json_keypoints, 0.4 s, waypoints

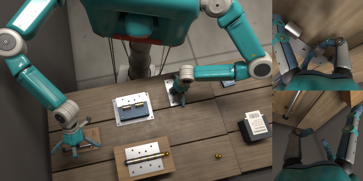R 622 -165 1055, 57 11 -82, 76 31 57, 35, tips 0 -24 123, 92 0 112, 0 24 123, -96 0 109. L 221 249 865, 3 1 -100, -36 93 0, 17, tips 0 16 110, 93 0 111, 0 -15 110, -92 0 112. Base. Camera 619 85 1943, -32 -6 -95, -17 99 0
{"right": {"points": [553.9, -177.4, 1152.9, 601.1, -173.3, 1039.2, 643.1, -155.9, 1070.8], "thumb": [0.0, -24.3, 123.2], "index": [91.8, 0.0, 112.4], "middle": [0.0, 24.4, 123.2], "ring": [-95.6, 0.0, 108.8]}, "left": {"points": [217.5, 248.1, 984.7, 214.0, 266.6, 864.7, 227.6, 231.8, 864.7], "thumb": [0.0, 16.1, 109.8], "index": [92.7, 0.0, 111.3], "middle": [0.0, -14.7, 109.9], "ring": [-91.7, 0.0, 112.1]}, "base": [0.0, 0.0, 0.000]}

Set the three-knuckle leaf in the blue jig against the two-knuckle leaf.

{"right": {"points": [554.0, -177.3, 1152.8, 601.1, -173.2, 1039.1, 643.4, -155.7, 1070.8], "thumb": [0.0, -24.4, 123.2], "index": [95.1, 0.0, 109.2], "middle": [0.0, 24.1, 123.1], "ring": [-95.4, 0.0, 108.8]}, "left": {"points": [217.1, 247.9, 995.3, 216.5, 259.5, 875.3, 224.7, 238.7, 875.4], "thumb": [0.0, 1.6, 99.9], "index": [87.5, 0.0, 115.4], "middle": [0.0, 7.0, 92.3], "ring": [-86.6, 0.0, 116.2]}, "base": [0.1, 0.0, 0.000]}
